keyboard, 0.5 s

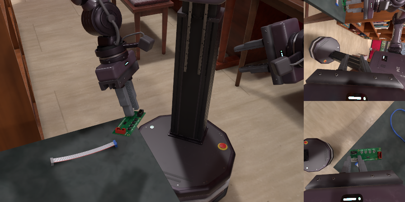R -45 467 552, 27 93 -25, -32 -16 -93, 20. L 195 342 567, -53 54 65, -28 -84 46, 34. Camera 584, 0 63 78, 100 -1 0

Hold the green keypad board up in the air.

R> d98 r39 w65 k14 q33 j3 x20
